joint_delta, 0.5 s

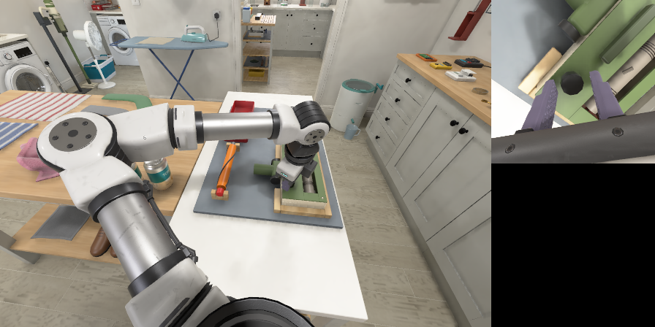R joints -56 109 81 127 82 80 -131, 654 -71 87, 23 -1 -97, 82 -53 20, 40. Torso joints 617. Base. Camera 252 10 514, 73 9 -68, 12 -99 0

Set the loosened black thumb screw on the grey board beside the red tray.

R457484500631722460869493
